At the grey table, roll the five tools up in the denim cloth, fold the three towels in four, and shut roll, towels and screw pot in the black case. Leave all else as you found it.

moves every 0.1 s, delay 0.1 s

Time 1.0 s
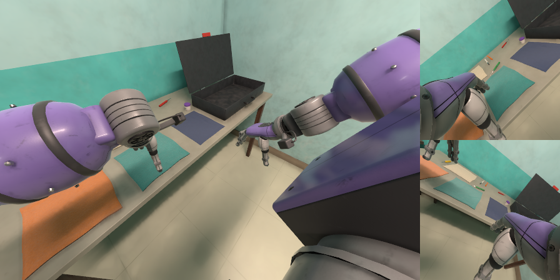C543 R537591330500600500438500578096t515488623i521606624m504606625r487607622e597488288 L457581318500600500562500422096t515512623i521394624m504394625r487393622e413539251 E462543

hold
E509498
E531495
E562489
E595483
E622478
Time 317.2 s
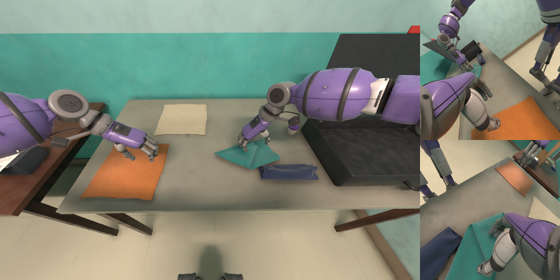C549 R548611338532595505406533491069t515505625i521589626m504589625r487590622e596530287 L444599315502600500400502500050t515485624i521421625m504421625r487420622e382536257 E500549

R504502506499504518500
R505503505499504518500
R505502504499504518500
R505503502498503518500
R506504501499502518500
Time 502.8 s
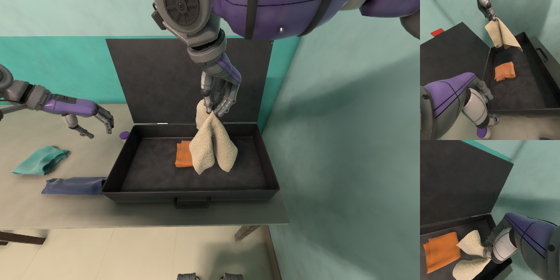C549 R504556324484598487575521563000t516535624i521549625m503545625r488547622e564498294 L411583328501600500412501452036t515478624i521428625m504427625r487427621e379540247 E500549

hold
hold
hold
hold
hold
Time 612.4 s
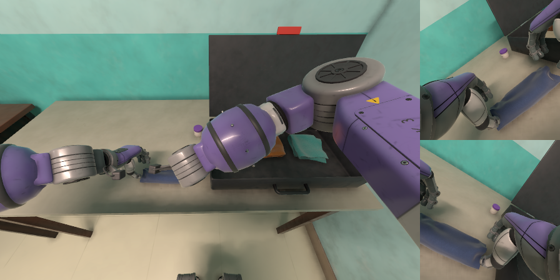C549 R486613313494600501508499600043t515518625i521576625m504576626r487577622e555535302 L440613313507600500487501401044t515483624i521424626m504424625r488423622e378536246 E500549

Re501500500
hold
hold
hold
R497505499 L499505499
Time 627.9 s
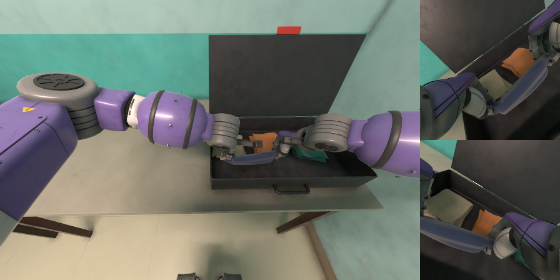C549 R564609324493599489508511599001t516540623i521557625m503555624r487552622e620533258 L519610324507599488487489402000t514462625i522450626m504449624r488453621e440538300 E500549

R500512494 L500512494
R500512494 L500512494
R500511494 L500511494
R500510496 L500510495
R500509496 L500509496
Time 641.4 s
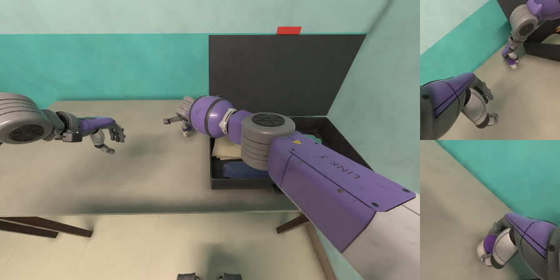C549 R472623371500600500474500596035t516521624i522571625m504571626r487564621e529554295 L423590322500600500483500401032t515476624i521429625m504430625r487429621e376530237 E500549

R500483499
R501479499
R501477497
R502473496
R504470496
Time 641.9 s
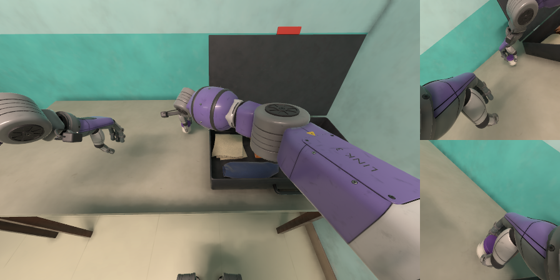C549 R472613370500600500474500596035t516521624i522571625m504571626r487564621e534550298 L423590322500600500483500401032t515476624i521429625m504430625r487429621e376530237 E500549

R506467495e518481507
R509465493e521479507
R512470492e523483505
R514478491e523488503
R518486489499501500500e526492501
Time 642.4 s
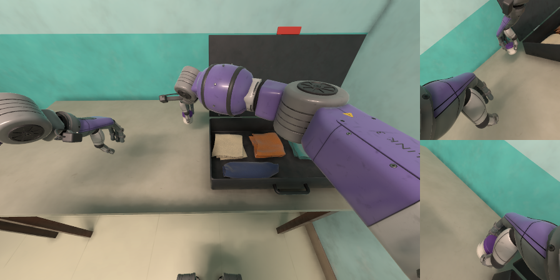C549 R477596367500600501474499596035t516521624i522571625m504571626r487564621e545541301 L423590322500600500483500401032t515476624i521429625m504430625r487429621e376530237 E500549

R524491487e530494500
R531495486499501500500e537497497
R536496485499501500500e540497495
R542496483e544497492
R545496482500501500500e547497488
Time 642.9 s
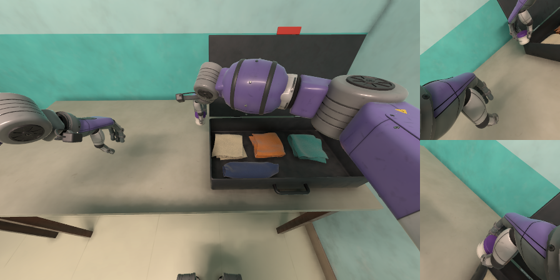C549 R493592359500600500476500597035t516521624i522571625m504571626r487564621e564538300 L423590322500600500483500401032t515476624i521429625m504430625r487429621e376530237 E500549

R547497482500502500500e547497484
R548499482e545497481
R546499483499501500500e542497479
R546500482499501500500e539498477
R545500482499502499500e538498474
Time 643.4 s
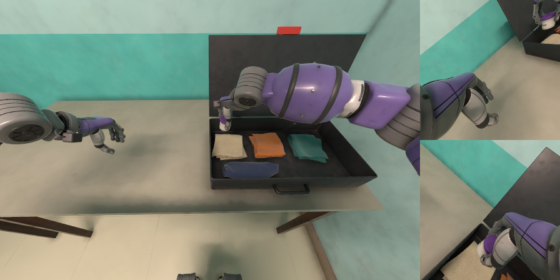C549 R518591350499600501478499598035t516521624i522571625m504571626r487564621e589537291 L423590322500600500483500401032t515476624i521429625m504430625r487429621e376530237 E500549

R544500482499502500500e534498473
R544501482499503500500e534497470
R545501482t500519495
R546500482500502500500
R545501482500503500500
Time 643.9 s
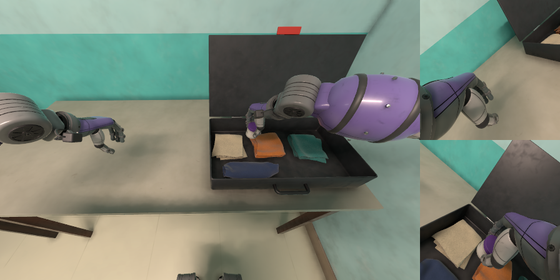C549 R543591340500600500482499598035t515521624i522570625m504571626r487564621e608536275 L423590322500600500483500401032t515476624i521429625m504430625r487429621e376530237 E500549

R545502482499503500500
R545502482499502500500
R542502483500502499500
R540502484500503499500
R536503485499503500500
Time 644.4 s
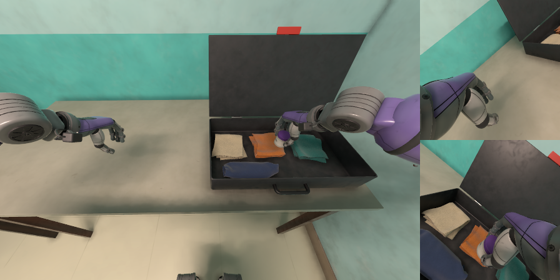C549 R567592330500600501487499599035t515521624i522570625m504571626r487564621e622535253 L423590322500600500483500401032t515476624i521429625m504430625r487429621e376530237 E500549

R533503486499502500500
R528504488500502500500
R524506490500502500500
R520512491
R518518492
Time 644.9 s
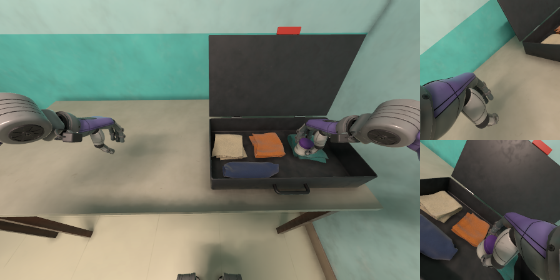C549 R582595323500600500491500600035t515521624i522570625m504571626r487564621e626533238 L423590322500600500483500401032t515476624i521429625m504430625r487429621e376530237 E500549

R515524493
R512524495i499489498m501490497
R507515497
R502505499
hold
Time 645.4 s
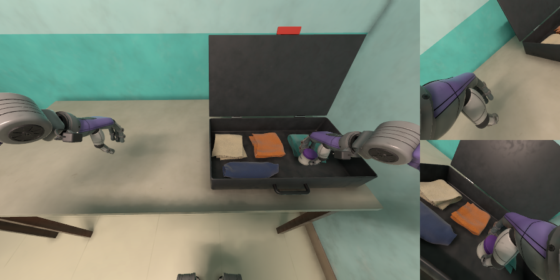C549 R589605320500600500491500600035t515521624i522570626m504571626r487564621e627533234 L423590322500600500483500401032t515476624i521429625m504430625r487429621e376530237 E500549

hold
R500511500
R500523500
R500526500
R500522500
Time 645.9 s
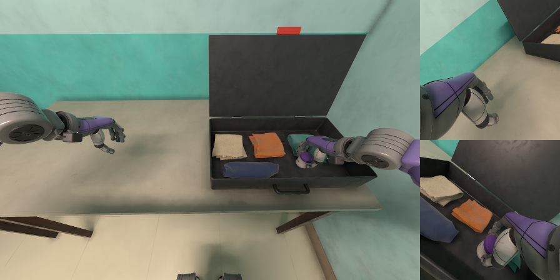C549 R589611320500600500491500600035t515521624i522570626m504571626r487564621e627535235 L423590322500600500483500401032t515476624i521429625m504430625r487429621e376530237 E500549

R500519500t502520496
R500516500
R500512500
R500510500
R500508500t502518496m500491497e499500505
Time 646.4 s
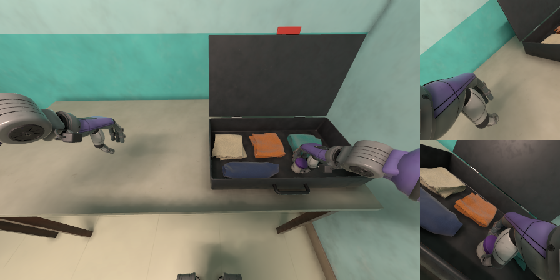C549 R589620320500600500491500600035t515521624i522570626m504571626r487564621e626537238 L423590322500600500483500401032t515476624i521429625m504430625r487429621e376530237 E500549

R500505500i499490497
R500502500t501517496
hold
Rt501519496
hold
Rt500515497i499492498m500493498
Rt500505499i500497499m500498499
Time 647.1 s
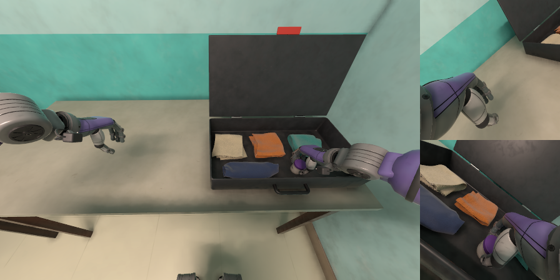C549 R589622320500600500491500600035t516521624i521571625m504571625r487564621e626538240 L423590322500600500483500401032t515476624i521429625m504430625r487429621e376530237 E500549

Rt500499500i500501500m500501500r500501500
Rt500499500i500501500m500501500r500502500
Rt500498500i500502500m500502500r500503500
Rt500498500i500502500m500502500r500503500
Rt500494500i500506500m500506500r500507500
Rt500492500i500509500m500509500r500512500
Rt499494500r500512500
Rr500510500
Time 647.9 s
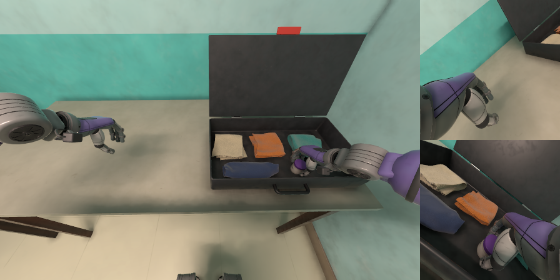C549 R589622320500600500491500600049t516514624i521578625m504578625r487573622e626538240 L423590322500600500483500401032t515476624i521429625m504430625r487429621e376530237 E500549

hold
hold
hold
hold
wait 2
R500496500
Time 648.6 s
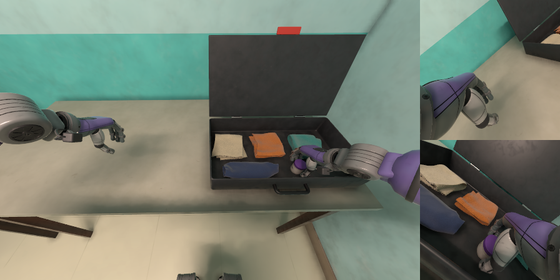C549 R589622320500600500491500600057t515511624i521582625m504583625r487582621e626538240 L423590322500600500483500401032t515476624i521429625m504430625r487429621e376530237 E500549

R500491500
R500486501
R500483501
R500480500
R500477501
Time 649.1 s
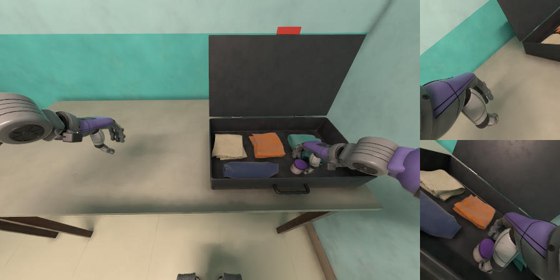C549 R589615321500600500491500600057t515511624i521582625m504583625r487582621e626536238 L423590322500600500483500401032t515476624i521429625m504430625r487429621e376530237 E500549

R500472502
R501467503
R502463503501500500500
R502461503502500500500
R503459504504501500500
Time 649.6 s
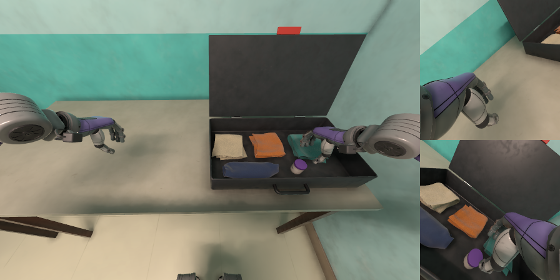C549 R589598322500600501491499600057t515511624i521582625m504583625r487582621e627533233 L423590322500600500483500401032t515476624i521429625m504430625r487429621e376530237 E500549

R504458505506502501500
R506458505506502501500
R508456505507502500500
R509454506507502500500
R509456507506502501500
